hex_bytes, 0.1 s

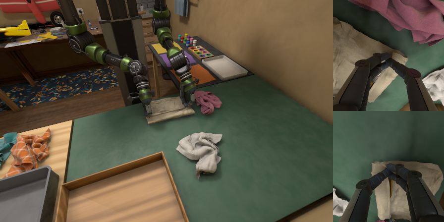R -116 568 560, 4 99 -13, -31 14 94, 0, tips 0 -3 145, 12 5 147, -12 5 147. L 97 561 622, 4 99 -13, 62 -13 -77, 0, tips 0 2 145, 12 -6 147, -12 -5 147. Base. Camera 600, -3 70 72, 100 4 0

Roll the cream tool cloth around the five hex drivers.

800800800800800800FFF800800800800800800800800800800800800800800800FFF800800800800800800800800800800800800
